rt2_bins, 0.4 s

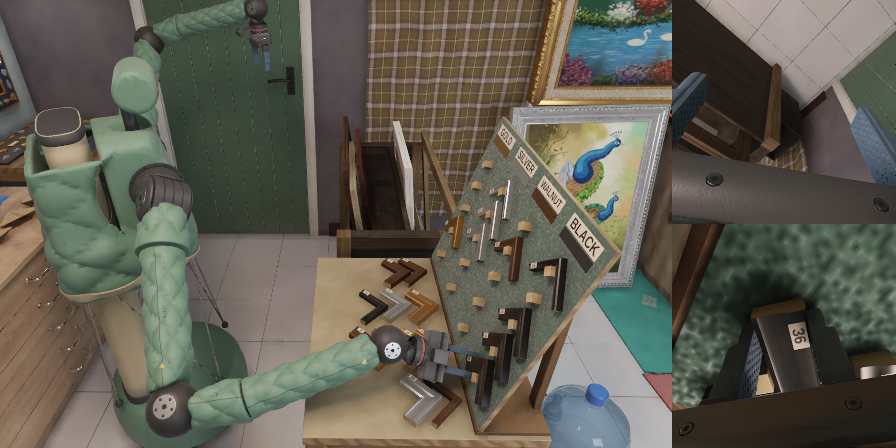R 599 -937 823, 83 -47 -30, 53 51 68, 35. L 609 376 1240, 0 0 -100, 0 100 0, 110. Base. Camera -27 -1444 1689, 40 75 -54, 88 -47 -1

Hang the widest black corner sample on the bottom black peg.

0 129 128 128 127 128 128 135 128 128 128 128 128 128 0 128 128 128
